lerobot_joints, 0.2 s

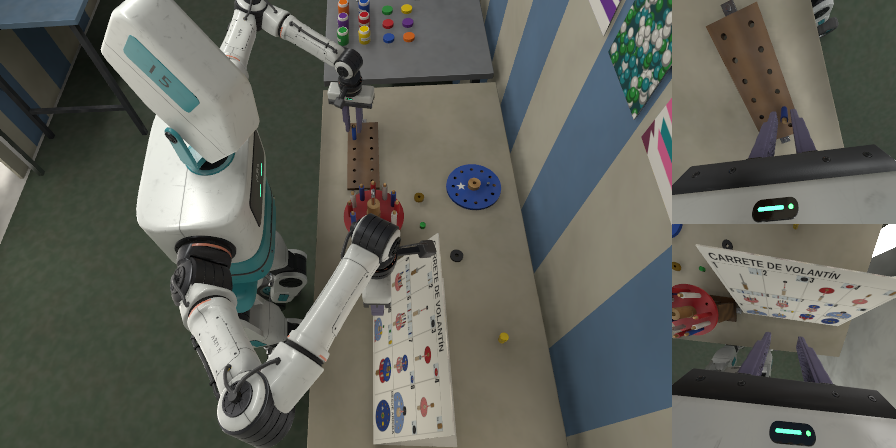R joints 134 55 -112 114 -62 94 60, 379 -249 315, 0 0 -100, -8 -100 0, 48. L joints 99 84 -117 115 83 -73 -73, 356 411 68, 0 0 -100, -96 26 0, 25. Torso joints 371. Base. Camera 358 -588 1226, -5 49 -87, 100 -4 -8
{"right_j1.pos": 133.6, "right_j2.pos": 55.0, "right_j3.pos": -111.8, "right_j4.pos": 114.3, "right_j5.pos": -62.4, "right_j6.pos": 94.1, "right_j7.pos": 60.0, "right_grip.pos": 38, "left_j1.pos": 99.2, "left_j2.pos": 83.6, "left_j3.pos": -117.0, "left_j4.pos": 115.4, "left_j5.pos": 82.9, "left_j6.pos": -73.5, "left_j7.pos": -72.7, "left_grip.pos": 19, "t1.pos": 370.8, "forward.pos": 0.0, "left.pos": 0.0, "turn_left.pos": 0.0}

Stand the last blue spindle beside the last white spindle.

{"right_j1.pos": 133.6, "right_j2.pos": 55.1, "right_j3.pos": -111.8, "right_j4.pos": 114.3, "right_j5.pos": -62.4, "right_j6.pos": 94.1, "right_j7.pos": 60.0, "right_grip.pos": 38, "left_j1.pos": 99.2, "left_j2.pos": 83.6, "left_j3.pos": -117.0, "left_j4.pos": 115.3, "left_j5.pos": 82.9, "left_j6.pos": -73.5, "left_j7.pos": -72.7, "left_grip.pos": 6, "t1.pos": 370.8, "forward.pos": 0.0, "left.pos": 0.1, "turn_left.pos": 0.0}
